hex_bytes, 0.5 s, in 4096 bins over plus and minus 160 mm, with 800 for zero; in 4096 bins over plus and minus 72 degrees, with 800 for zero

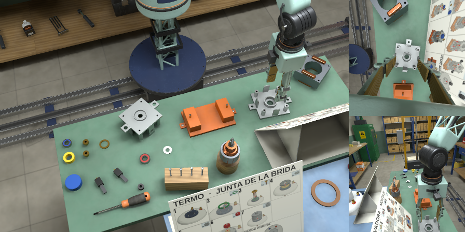R 349 1167 858, 0 100 0, 20 0 -98, 83. Base. Camera 1286, -2 85 53, 100 3 0

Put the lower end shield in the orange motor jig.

7F57FA91D8037FD80029F800800800
